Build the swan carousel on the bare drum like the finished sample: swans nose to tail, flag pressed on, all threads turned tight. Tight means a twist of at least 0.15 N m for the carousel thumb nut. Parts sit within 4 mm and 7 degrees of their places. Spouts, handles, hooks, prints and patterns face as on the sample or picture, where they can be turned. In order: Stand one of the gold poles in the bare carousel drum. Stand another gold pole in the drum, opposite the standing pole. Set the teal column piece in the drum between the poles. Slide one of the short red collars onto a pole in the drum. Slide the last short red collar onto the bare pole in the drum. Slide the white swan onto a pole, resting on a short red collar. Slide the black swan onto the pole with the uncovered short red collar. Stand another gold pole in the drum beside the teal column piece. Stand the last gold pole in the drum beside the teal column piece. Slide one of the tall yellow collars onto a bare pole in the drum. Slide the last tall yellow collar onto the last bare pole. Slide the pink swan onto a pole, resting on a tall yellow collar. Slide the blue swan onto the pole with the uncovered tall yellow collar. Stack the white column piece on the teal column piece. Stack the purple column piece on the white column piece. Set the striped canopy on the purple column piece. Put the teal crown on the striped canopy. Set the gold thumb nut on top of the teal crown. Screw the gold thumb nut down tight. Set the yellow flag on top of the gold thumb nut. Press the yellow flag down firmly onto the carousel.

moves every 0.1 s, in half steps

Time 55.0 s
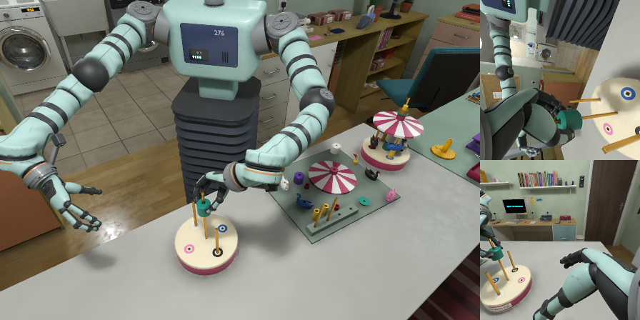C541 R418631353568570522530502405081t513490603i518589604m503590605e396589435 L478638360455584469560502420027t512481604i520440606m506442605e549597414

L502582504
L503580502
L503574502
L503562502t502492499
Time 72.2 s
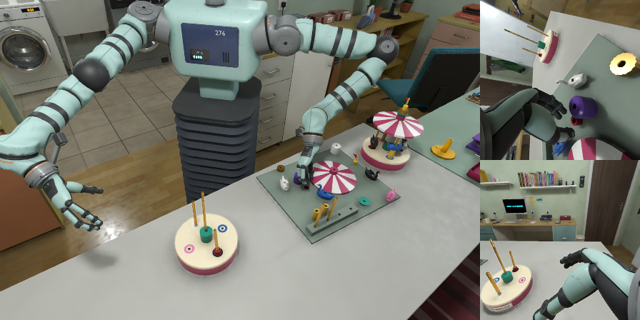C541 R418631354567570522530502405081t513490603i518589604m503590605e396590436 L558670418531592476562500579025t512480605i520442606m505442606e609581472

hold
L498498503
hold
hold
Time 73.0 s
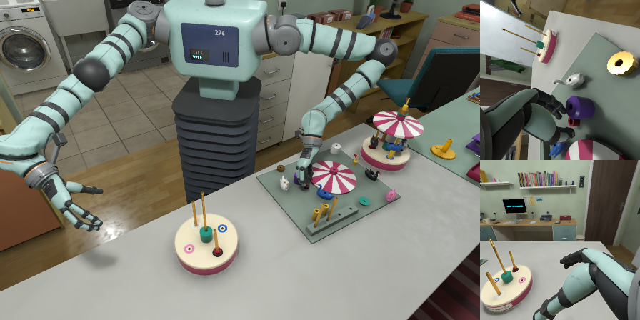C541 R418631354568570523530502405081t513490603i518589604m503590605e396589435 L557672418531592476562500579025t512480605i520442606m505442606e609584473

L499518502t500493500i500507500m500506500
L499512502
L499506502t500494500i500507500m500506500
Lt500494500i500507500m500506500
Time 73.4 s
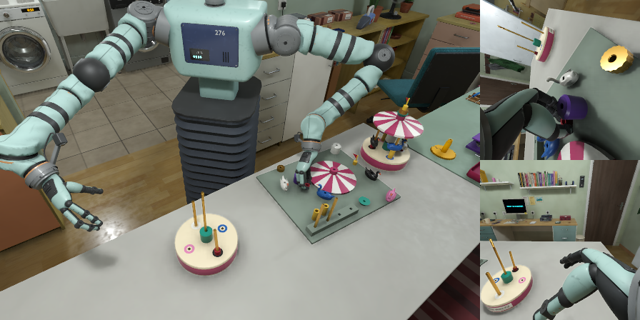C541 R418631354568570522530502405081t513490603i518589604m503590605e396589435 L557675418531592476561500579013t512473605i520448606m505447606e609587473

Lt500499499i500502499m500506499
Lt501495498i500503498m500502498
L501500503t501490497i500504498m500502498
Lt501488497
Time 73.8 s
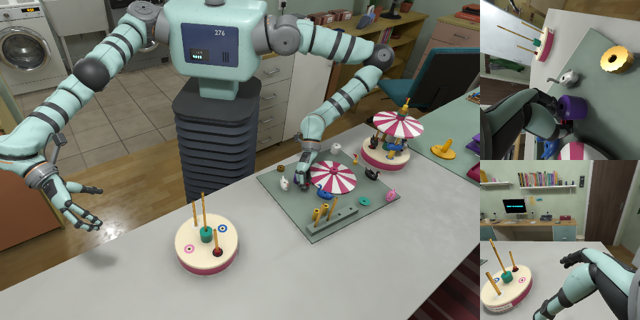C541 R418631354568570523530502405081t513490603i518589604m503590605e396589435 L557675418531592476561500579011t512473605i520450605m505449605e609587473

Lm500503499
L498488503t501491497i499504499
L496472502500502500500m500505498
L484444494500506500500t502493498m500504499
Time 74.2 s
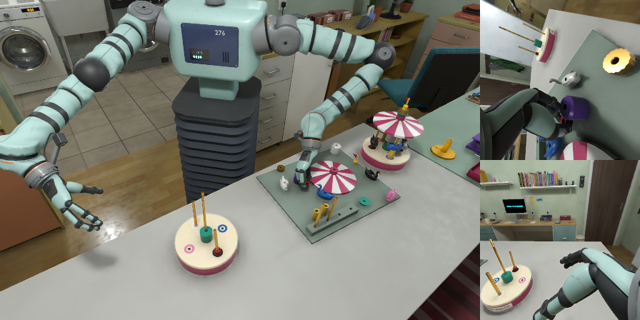C541 R418631354568570523530502405081t513490603i518589604m503590605e396589435 L557673418531592476561500579010t512471604i520450606m505448605e609585473

L470422487500510500500t502494499
L454418479500516500500
L441420473500520500500t501493498
L436422469500522500500m500503499
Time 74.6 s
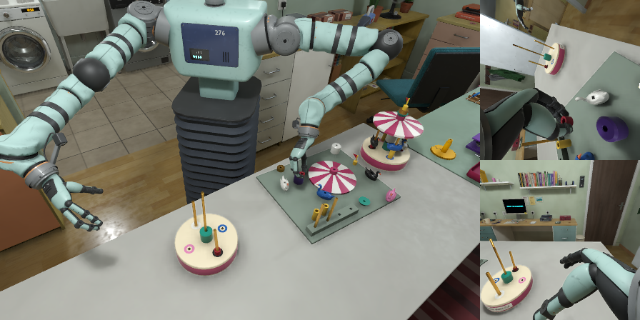C541 R418631354568570522530502405081t513490603i518589604m503590605e396589435 L548656413528592473570500572010t513472605i520450606m506449606e608575467

L436426469500522500500
L432430469499522502500
L429438466499524502500
L422456462500528500500
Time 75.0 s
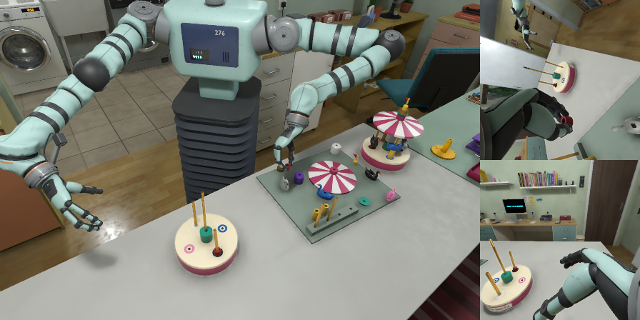C541 R418631354567570522530502405081t513490603i518589604m503590605e396589435 L533641405523592468581500558010t513472605i520450606m506449606e605574459

L414476459500530500500
L411490457499530502500
L409496456499530502500t501492498m500503498
L409496456500530500500t501491498m499504498
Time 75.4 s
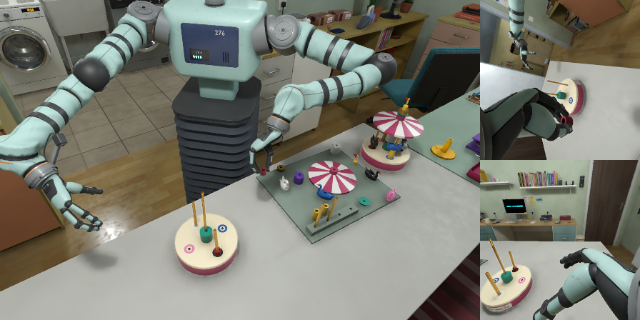C541 R418631353567570522530502405081t513490603i518589604m503590605e396589435 L513639395515592464592500538010t513472605i520450606m506449606e596586444

L411496457500530500500t501491497e437526429
L411496457499530502500
L411496457499532502500i499505498
L412496455499532502500
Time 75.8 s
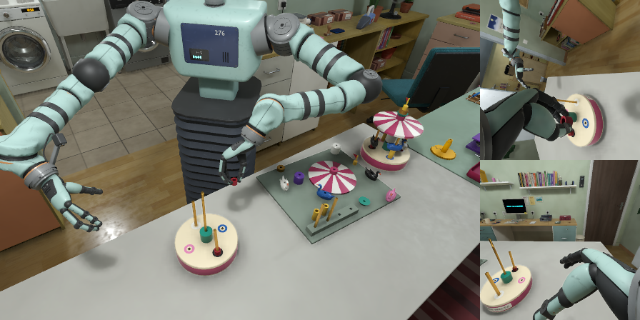C541 R418631353568570522530502405081t513490603i518589604m503590605e396589435 L493639384506592462599499515009t513472604i520450606m505449605e582591428

L412498455499530502500
L414498456497528501500
L420496461497526501500
L441496470499520502500
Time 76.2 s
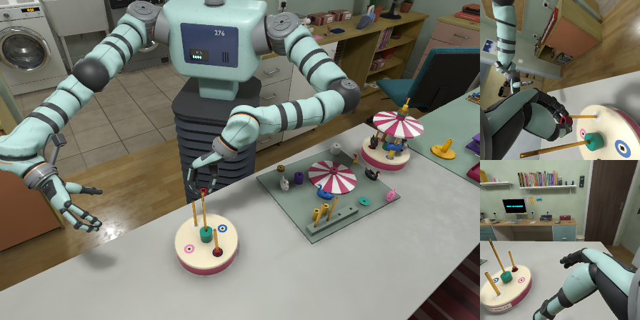C541 R418631353568570522530502405081t513490603i518589604m503590605e396589435 L474639374498592461600499493009t513472604i520450605m505449605e564593418

L463498483499512502500
L484498494500506500500
Lt501493498
L502498501499500502500t501494499i499504499m501503499
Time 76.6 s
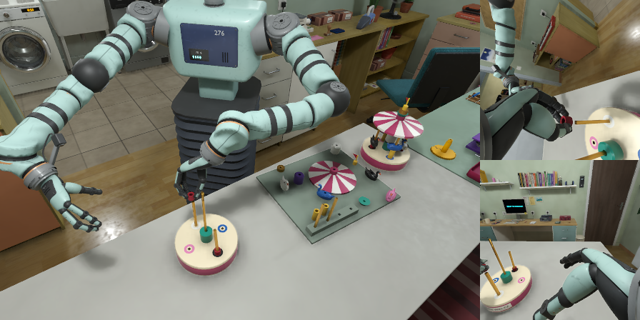C541 R418631353568570523530502405081t513490603i518589604m503590605e396589435 L469639371495592461599500486009t513472604i520450605m505449605e559593416

L502498501
Lm500502499
L502498501
L504500501503500499500
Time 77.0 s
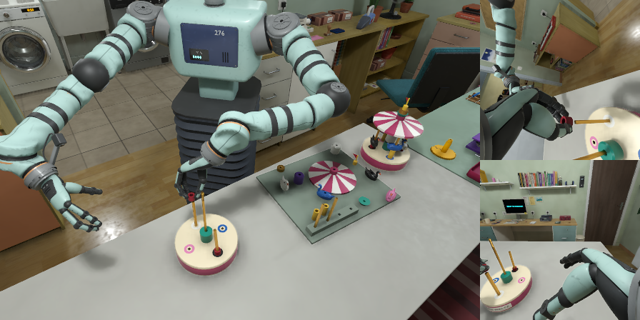C541 R418631353568570523530502405081t513490603i518589604m503590605e396589435 L469639371494592461599500486010t512472605i520450605m505449605e559593416

L506502502507500500500
L503504502507500500500
L502506501
L502506501
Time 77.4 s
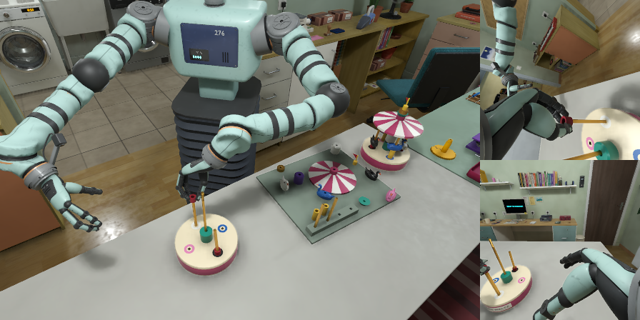C541 R418631353568570523530502405081t513490603i518589604m503590605e396589435 L470640371495593465599501486010t512472605i520450605m505449605e559594416

L501504503
L501504503
L501506503
hold
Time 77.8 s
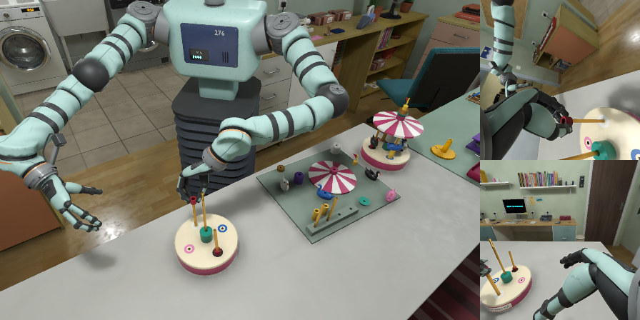C541 R418631353568570523530502405081t513490603i518589604m503590605e396589435 L470642371495593465599501486010t512472605i520450605m505449605e558595416

L501500503
hold
hold
hold
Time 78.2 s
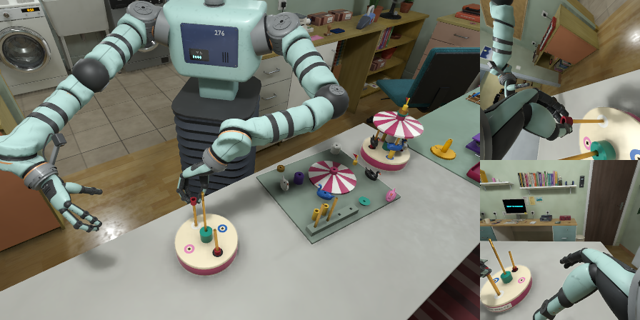C541 R418631353568570523530502405081t513490603i518589604m503590605e396589435 L470643371495593465599501486010t512472605i520450605m505449605e558595416

L499506504t501494498i499503499
L499516504t501495498
L501530503
L501544503m500502499
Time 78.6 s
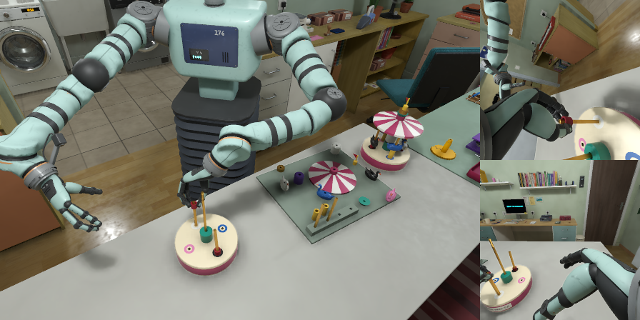C541 R418631353568570523530502405081t513490603i518589604m503590605e396589435 L470648371494593465599501486010t512473604i520450605m505449605e558598417

L501558503
L499566504
L499560504
L499548504
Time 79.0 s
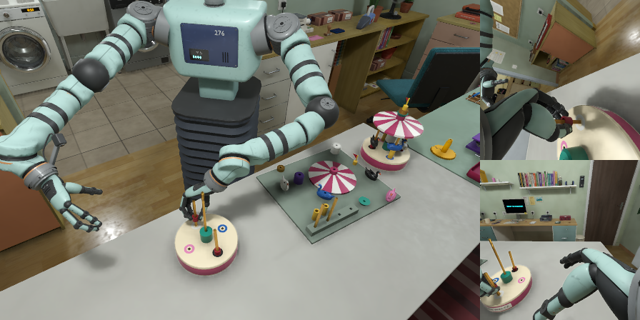C541 R418631353568570523530502405081t513490603i518589604m503590605e396589435 L470662371495594465599501486010t512473604i520450605m505449605e555605419

L501534503t501495499
L501522503t501496500i500502500m500501500
L501510503t500499500i500501500
L501502503t500501500i500499500m500499500
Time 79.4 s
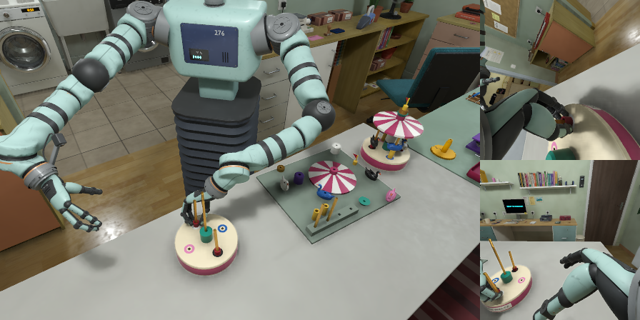C541 R418631353568570523530502405081t513490603i518589604m503590605e396589435 L470667371495593465599501486011t512473605i520449606m505449605e554609420

L501498503m500499500
Lt500502500i500498500m500498500
Lt500502500i500497500m500497500
Lt500505500i500493500m500495500
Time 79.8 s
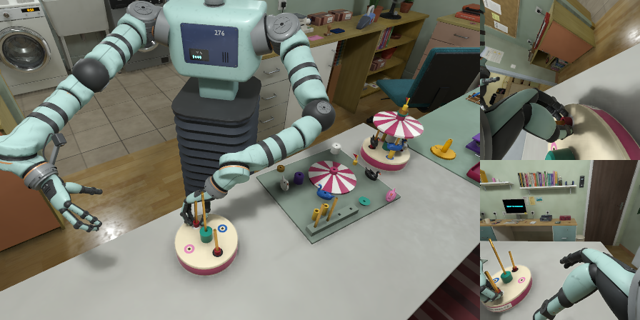C541 R418631353568570523530502405081t513490603i518589604m503590605e396589435 L470667371495593465599501486016t512475605i520448605m505446605e554609420

Li500492500
Li500492500
hold
L501494503
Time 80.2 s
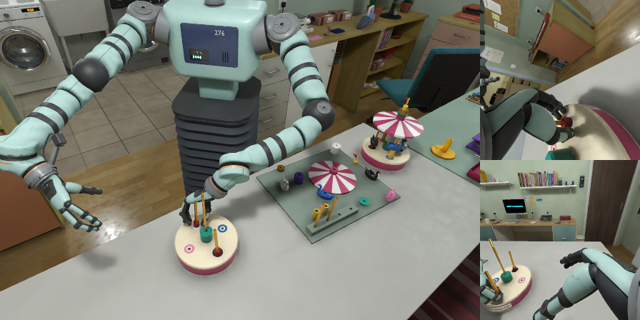C541 R418631353568570523530502405081t513490603i518589604m503590605e396589435 L470667371495593465599501486025t512479605i520440605m505443605e554609420

L501482503i500500499
L501470503i500502500
L501470506i500503500
L503476514t501503500i500499501m500497500
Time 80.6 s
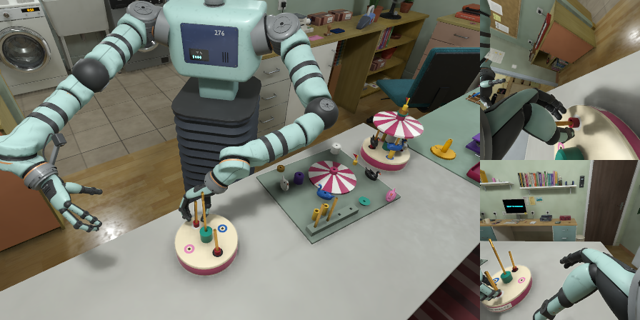C541 R418631353568570523530502405081t513490603i518589604m503590605e396589435 L470662372495593465599501486025t512479605i520441605m505443605e555606420

L505484542497498498500t501504500i500497500m500495500
L512492571495496497500
L518498592495494497500
L523498602495494497500t500501500
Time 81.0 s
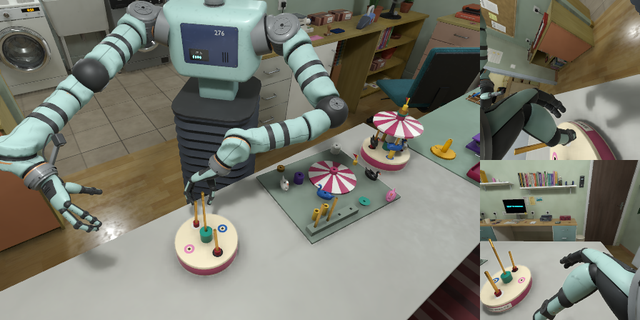C541 R418631353568570523530502405081t513490603i518589604m503590605e396589435 L473661388498592461599498490032t513483605i520438605m505438605e563607423

L527498603495494497500
L531500601494494494500
L538500593494494494500
L547498585493492496500
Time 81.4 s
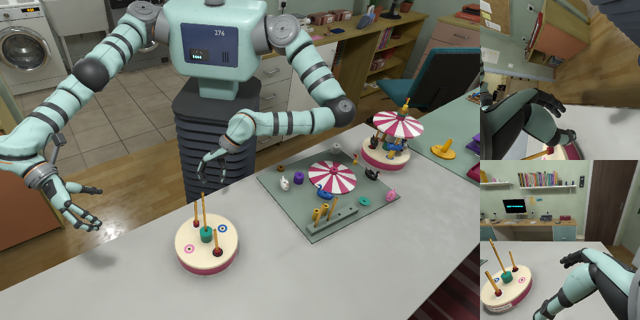C541 R418631353568570523530502405081t513490603i518589604m503590605e396589435 L481661409503590457600494495033t513483605i520438605m505438605e573613432

L556498574493492496500
L564500562494494494500
L574500548493494493500
L580500535493494493500
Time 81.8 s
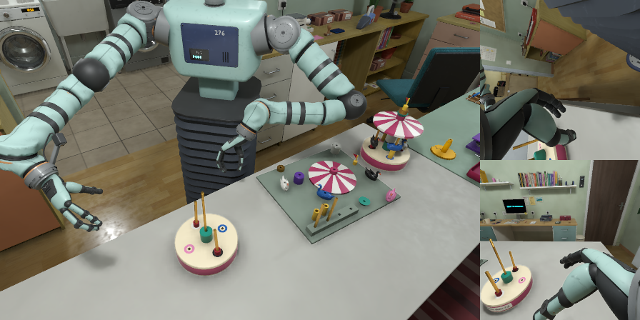C541 R418631354568570523530502405081t513490603i518589604m503590605e396589435 L496661421509587452600490501033t513483605i520438605m505438605e585613444

L589500522494494494500
L597498510494494494500
L599498499493494493500
L601498493494494494500
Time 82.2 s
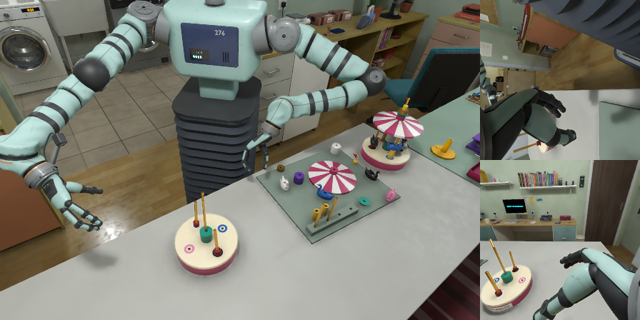C541 R418631354568570523530502405081t513490603i518589604m503590605e396589435 L517661422515584448599486506033t513483605i520438605m505438605e600599456

L600498488494494494500
L595498484494494494500
L575498488495496497500
L552498491497496498500
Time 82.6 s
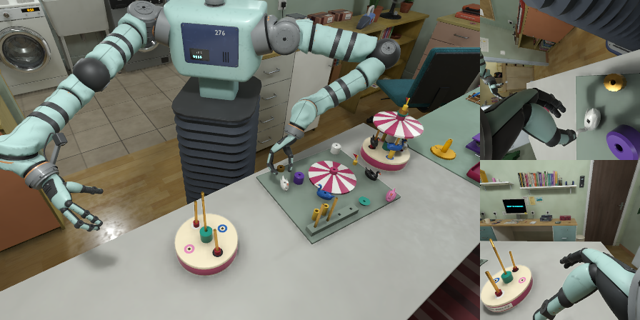C541 R418631354568570523530502405081t513490603i518589604m503590605e396589435 L536661419519582446598484510033t513483605i520438605m505438605e607581465

L525498495
hold
L499498502498500499500
L498496503
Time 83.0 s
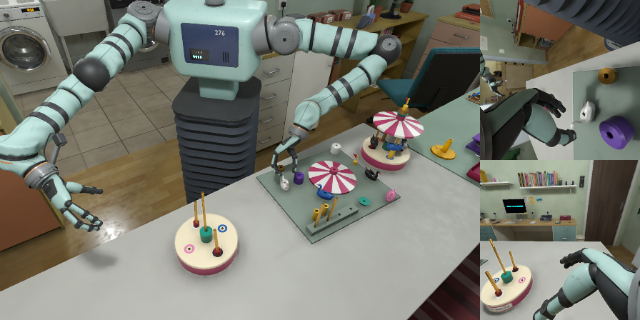C541 R418631354568570523530502405081t513490603i518589604m503590605e396589435 L538661419520582446598483511033t513483605i520438605m505438605e608578466

hold
L498498503
L499504502
L501512503
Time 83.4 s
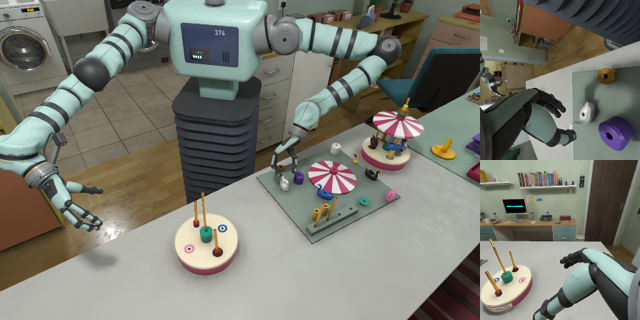C541 R418631354568570523530502405081t513490603i518589604m503590605e396589435 L538662419520582446598483511033t513483605i520438605m505438605e608579466

L501526503
L499536502
L498538503
L499538504t500496500i500502500m500503500
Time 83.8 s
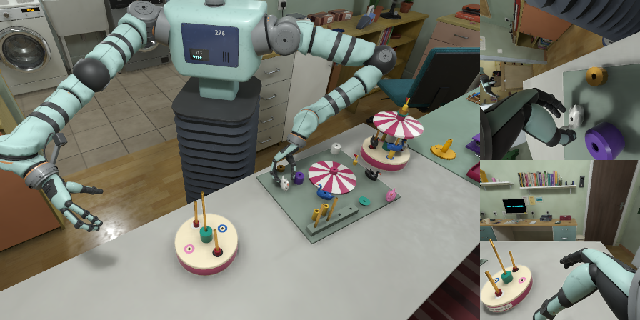C541 R418631354568570523530502405081t513490603i518589604m503590605e396589435 L538670419520582446598483511033t513483605i520438605m505438605e607586467

L499530502t500494500i500505500m500505500
L499520502t500494500m500505500
L498510503t500494500i500505500m500505500
Lt500495500i500505500m500505500
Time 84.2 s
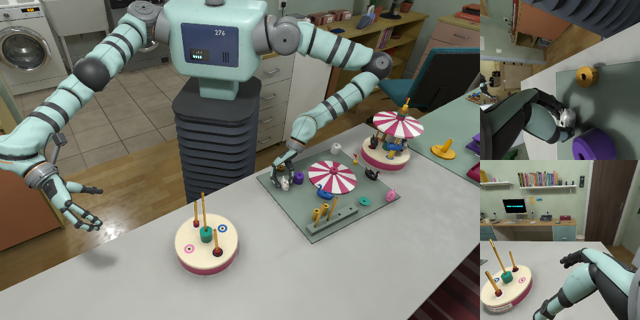C541 R418631354568570522530502405081t513490603i518589604m503590605e396589435 L538675419520581446598483511022t513478605i520443605m505444605e607591468

Lt500500499i501500500m500505500
Li500499500
L502500501t501493498i500502499m500502499
Lt501488497i500504499m500502498
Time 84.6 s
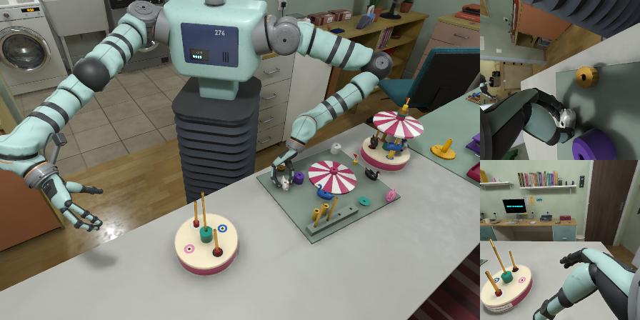C541 R418631354568570522530502405081t513490603i518589604m503590605e396589435 L538675419520582446598483511021t513478604i520444605m505446606e607592468

L502496501
L499484502m500503498
L496468499500502500500t501491498i499505499
L484442492500508500500t501494499i499504499m500503499
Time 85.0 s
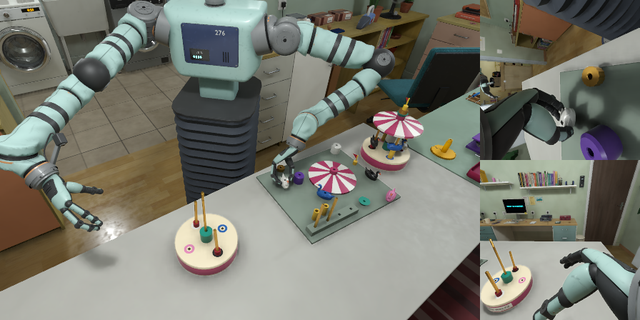C541 R418631354567570523530502405081t513490603i518589604m503590605e396589435 L538670418519582446598483509020t513477604i520443605m505445605e607589467

L467418480500514500500
L452412470500520500500
L442416464500524500500t501492499
L438420460500526500500m500504499
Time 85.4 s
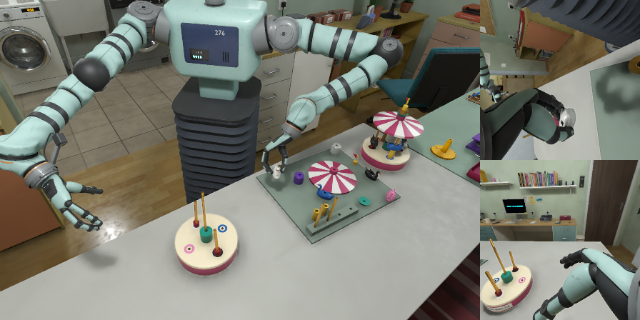C541 R418631354568570523530502405081t513490603i518589604m503590605e396589435 L527652411511582443598483494020t513477605i520443605m505445605e605578458

L436422459500526500500t501491498i499505499
L434430455500528500500
L426442452499532502500
L419464448499534502500
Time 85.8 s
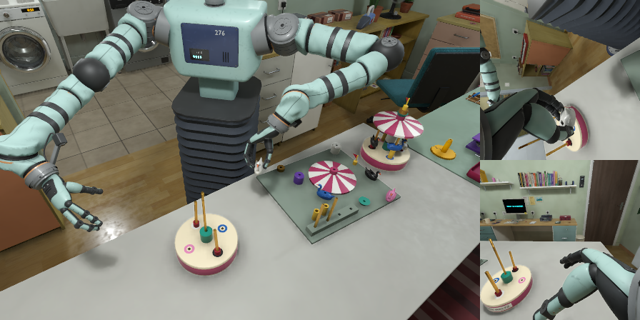C541 R418631354567570522530502405081t513490603i518589604m503590605e396589435 L511639400498581442594482472020t513476605i520443605m505445605e598574445

L414484445500536500500
L414494442500538500500
L414496442499538502500
L414496442499536502500
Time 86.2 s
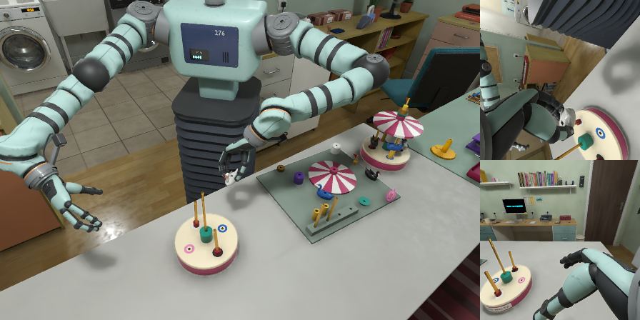C541 R418631353567570522530502405081t513490603i518589604m503590605e396589435 L492638386481582445582483446020t513476605i520443605m505445605e584579428

L414496442499536502500
L415496443499536502500
L419498448500534500500
L439498461500526500500
